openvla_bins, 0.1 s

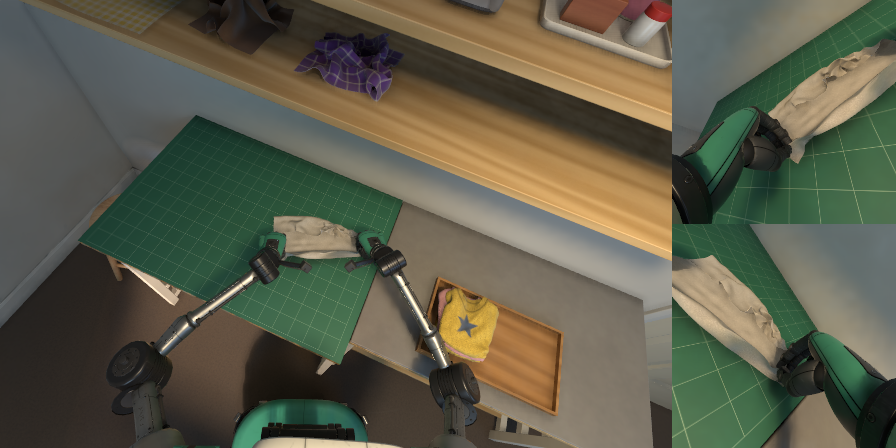R 81 88 1067, -13 40 91, -21 -91 37, 0, tips 15 46 121, 20 58 125, 4 55 124, -13 52 122, -27 54 109. L -174 92 1030, -10 40 91, -6 91 -41, 0, tips 16 -46 122, 21 -58 125, 4 -54 124, -13 -52 121, -27 -54 110. Base. Camera 1007, 12 -48 -87

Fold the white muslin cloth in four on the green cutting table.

128 128 128 128 128 128 0 128 128 128 128 128 128 128 128 128 128 128 128 128 128 128 128 128 128 128 128 128 0 128 128 128 128 128 128 128 128 128 128 128 128 128 128 128 128 128 128
